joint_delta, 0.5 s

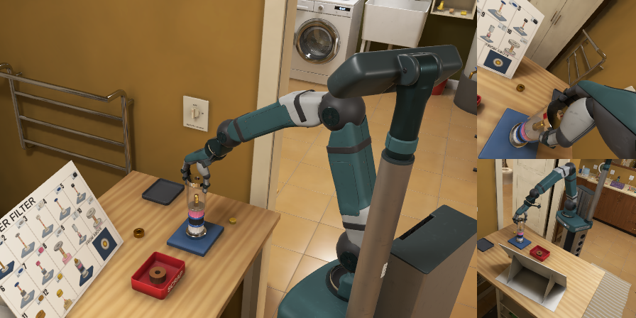R joints -7 12 113 18 0, 588 77 204, -1 0 -100, 99 11 -1, 52, tips 15 12 124, 21 79 125, 4 79 125. Torso joints 638. Base. Camera -398 858 1020, 62 -60 -50, -67 -74 5

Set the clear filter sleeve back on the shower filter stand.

R499551533416500485t501519497i499487498m500493498
